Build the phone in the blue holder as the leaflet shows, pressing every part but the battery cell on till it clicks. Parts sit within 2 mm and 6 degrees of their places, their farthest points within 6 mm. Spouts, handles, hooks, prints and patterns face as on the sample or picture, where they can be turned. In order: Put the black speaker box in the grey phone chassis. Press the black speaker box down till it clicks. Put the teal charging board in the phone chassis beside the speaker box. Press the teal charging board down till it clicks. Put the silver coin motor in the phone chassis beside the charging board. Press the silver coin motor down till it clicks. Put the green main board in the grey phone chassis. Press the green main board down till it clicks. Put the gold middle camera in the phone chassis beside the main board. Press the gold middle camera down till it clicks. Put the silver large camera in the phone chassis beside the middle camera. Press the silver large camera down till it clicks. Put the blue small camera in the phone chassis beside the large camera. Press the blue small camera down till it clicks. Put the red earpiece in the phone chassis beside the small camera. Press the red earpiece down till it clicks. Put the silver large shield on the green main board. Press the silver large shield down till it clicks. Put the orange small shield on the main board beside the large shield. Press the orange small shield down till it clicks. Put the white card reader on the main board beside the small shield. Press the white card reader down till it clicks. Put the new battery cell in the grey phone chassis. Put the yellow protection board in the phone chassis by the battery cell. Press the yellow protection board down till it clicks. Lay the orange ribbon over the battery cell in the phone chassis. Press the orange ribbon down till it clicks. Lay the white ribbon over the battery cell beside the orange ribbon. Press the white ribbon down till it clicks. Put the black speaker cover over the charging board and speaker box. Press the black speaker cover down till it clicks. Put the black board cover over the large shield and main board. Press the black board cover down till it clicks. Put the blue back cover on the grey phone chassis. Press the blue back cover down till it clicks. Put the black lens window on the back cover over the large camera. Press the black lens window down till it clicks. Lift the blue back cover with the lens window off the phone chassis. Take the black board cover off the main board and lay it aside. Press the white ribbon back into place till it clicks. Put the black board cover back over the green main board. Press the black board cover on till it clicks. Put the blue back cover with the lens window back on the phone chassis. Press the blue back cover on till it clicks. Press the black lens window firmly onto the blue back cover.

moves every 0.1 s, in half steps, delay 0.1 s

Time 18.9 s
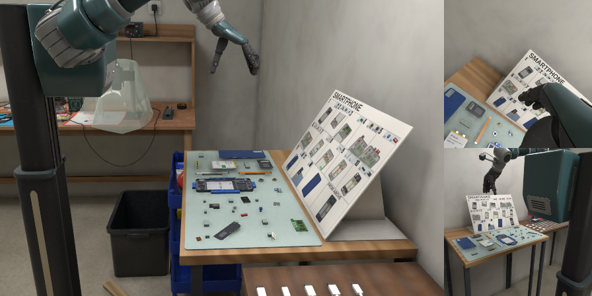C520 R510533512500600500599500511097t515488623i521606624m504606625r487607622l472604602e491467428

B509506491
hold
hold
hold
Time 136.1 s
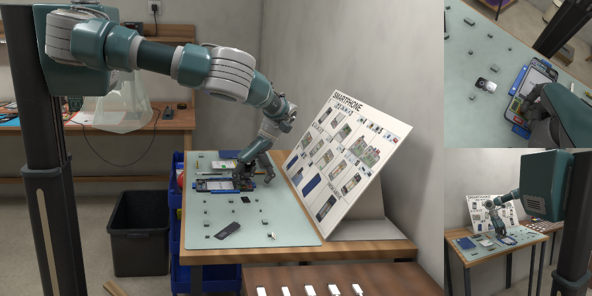C520 R527611483517598487402515489035t515512612i516580610m507543574r490541566l478539559e504526436

R504466487497514495500i501489498e502474480
R500476469494528499500t502509499i501494499e499482473
R501492439491554504500t500502500i500498499e492496454
R506498414488574510500t500505498i501492497m500500498r500500498l501501499e484506434
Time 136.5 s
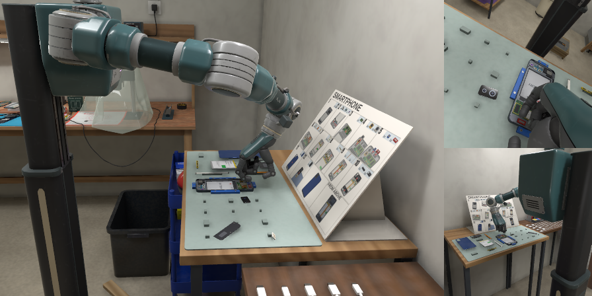C520 R528606479516597482401516501016t517525607i517568608m507543574r490541566l478539559e505523432

R511500396488588512500t499498500i500498500m500500501r500499500l500500501e476512420
R512500390487592514500t501502500e472510420
R512498390491594517500t501504499i501496499m499500500r500499500l501500500e468510421
R512498390492594519500t501513495i502487494m500500497r500500497l501501498e463512424
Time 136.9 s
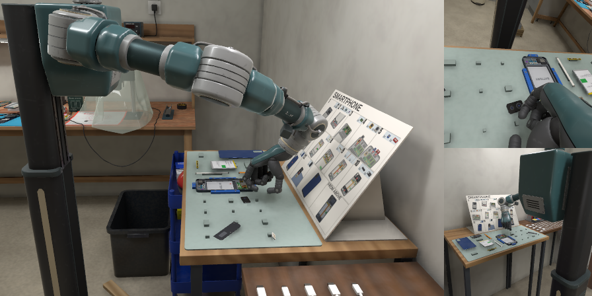C520 R529606457492595471419511557014t517526606i517566607m507543574r490540566l478539560e500524416

R510500390496594520500t500501500i500499500m499500500r500501500l501500500e457514425
R508502388498592520500t500497502i499506503m500500502l500500501e454516429
R508504388503590519500r500500502e451518434
R509510396503584517500t500497501e455522447
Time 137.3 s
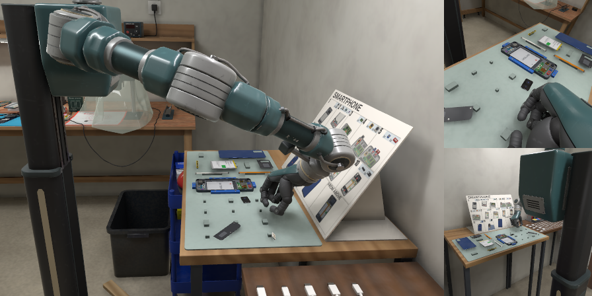C520 R531606435463592485470504595009t517530606i518564607m506543574r490540565l479539559e491526400

R505520418504566511500e464524463
R502526447503544507500
R500518478502522502500
R499506496
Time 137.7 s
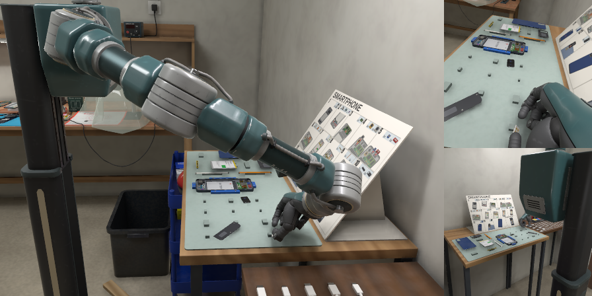C520 R532610420454588505512500599012t518528606i518566608m506543575r490540566l479539560e483530391

hold
hold
hold
R496504501500498500500
R495510503502496502500
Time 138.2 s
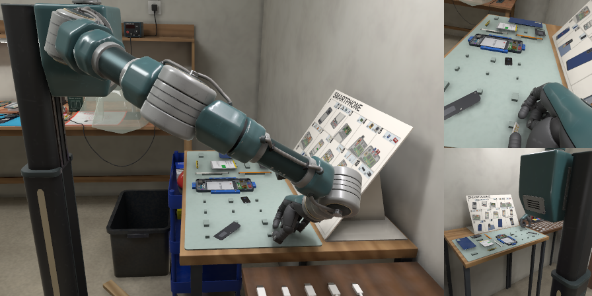C520 R532611420454589506513500599012t518528606i518566608m506543575r490540566l479539560e483531391

R495512503
R497510504
hold
hold
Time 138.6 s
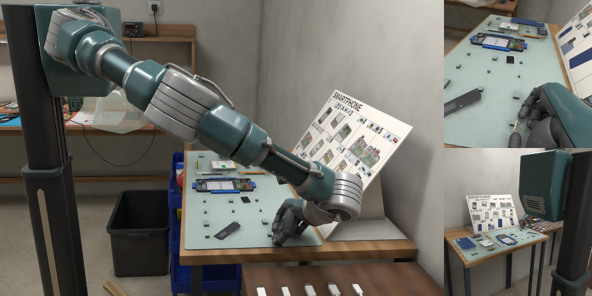C520 R532613420453588506511499599012t518528606i518566608m506543575r490540566l479539560e484533393

hold
Rt500505500i501495500
hold
Ri500495500
hold
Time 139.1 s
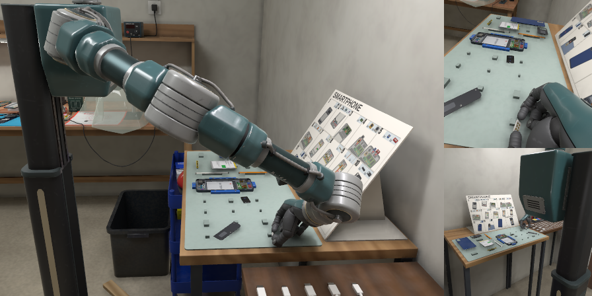C520 R532613420453588506511500599007t518531606i518562608m506543575r490540566l479539560e484533393

Rt500497500i500499499
Rt500500499i501496498m500500498r500500499l500500499
Rt500502498i501495497m500500497r500500497l500500497
Ri500496499m500500497l501500497
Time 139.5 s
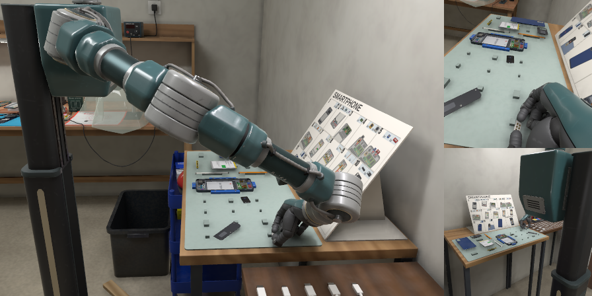C520 R532613420453588506511500599006t517531606i518560608m506543574r490540566l479539560e484533393

Rt500503499m500500497r500500497
Rt500500502i499503502m500500502r500500502l500500502
Rt500500502m500500502r500500502l500500502
hold
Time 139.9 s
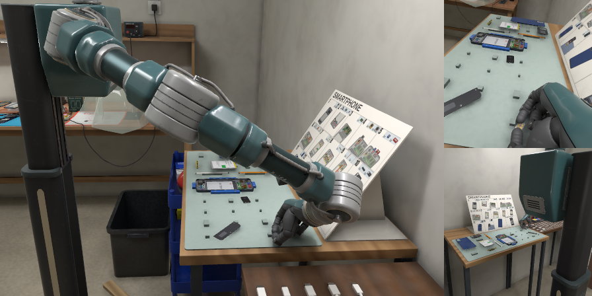C520 R532613420453588506511500599002t518534606i518558607m506543572r490540564l479539558e484533393

Rm500501502r500500502l500500501
R498496502t500496500i500504500
R498488502t500494500i499506500m500500501
R498480502499504494500
R496482501494514477500
